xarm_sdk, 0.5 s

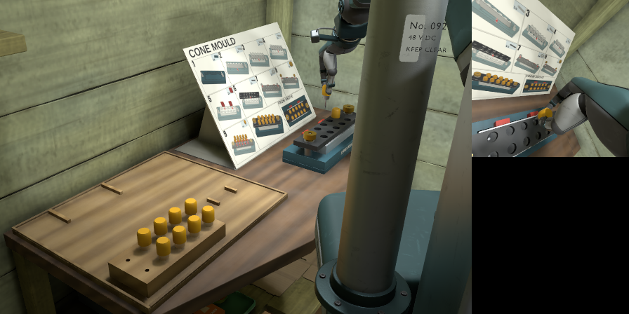R 710 144 163, -1 0 -100, 98 20 -1, 8, tips 15 30 124, 16 62 125, 7 45 63. Base. Camera -421 262 515, 89 8 -44, 10 -100 1
arm.set_servo_cartesian([709.9, 143.6, 162.8, -179.4, 0.1, 101.3])
arm.set_gripper_position(71)
arm.move_thumb(15.1, 30.3, 123.9)
arm.move_index(15.6, 62.1, 125.2)
arm.move_middle(6.9, 44.6, 63.0)
base.move(0.0, 0.0, 0.0)

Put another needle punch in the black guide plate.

arm.set_servo_cartesian([731.4, 129.1, 128.3, -179.9, 0.0, 99.8])
arm.set_gripper_position(0)
arm.move_thumb(16.3, 42.1, 120.7)
arm.move_index(17.6, 49.0, 121.1)
